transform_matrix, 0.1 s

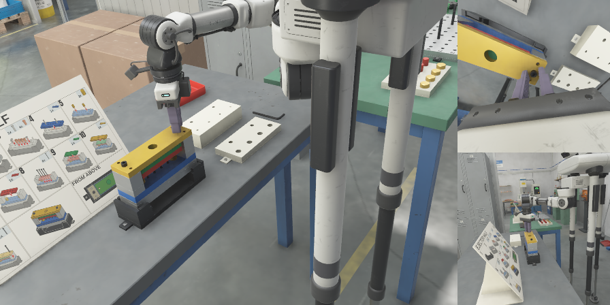R 554 71 160, 1 -1 -100, 59 -80 1, 21. Base. Camera -157 702 698, 55 -62 -56, -79 -61 -10
matrix: 0.805 0.594 0.005 0.554 0.594 -0.805 -0.005 0.071 0.001 0.007 -1.000 0.160; gripper: 0.021
base: 0.000 0.000 0.000

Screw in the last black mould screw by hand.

matrix: 0.677 0.736 0.005 0.554 0.736 -0.677 -0.005 0.072 0.000 0.007 -1.000 0.160; gripper: 0.000
